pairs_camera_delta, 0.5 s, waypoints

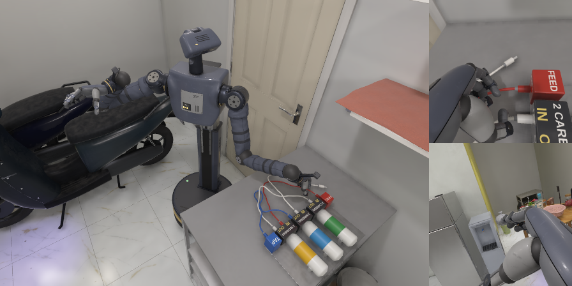R -544 -143 981, -16 92 -36, -93 -26 -25, 96, tips 15 -12 123, 21 106 124, 4 106 125, -13 107 122, -28 104 102. L 473 246 1208, 33 86 38, -51 50 -70, 11, tips 18 -28 106, 18 -65 107, 7 -43 75, -10 -40 66, -22 -39 60. Camera 1058, 1 -74 -67

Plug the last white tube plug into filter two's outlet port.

R: position x=+1 y=+0 z=+0 | L: position x=+101 y=-26 z=+91 rotation rx=+4.8 ry=-10.1 rz=-13.2 grip=+1 thumb thumb_x=+0 thumb_y=+0 thumb_z=+0 index index_x=+0 index_y=-1 index_z=+0 middle middle_x=+0 middle_y=+0 middle_z=-1 ring ring_x=+0 ring_y=+0 ring_z=+0 little little_x=+0 little_y=+0 little_z=+0
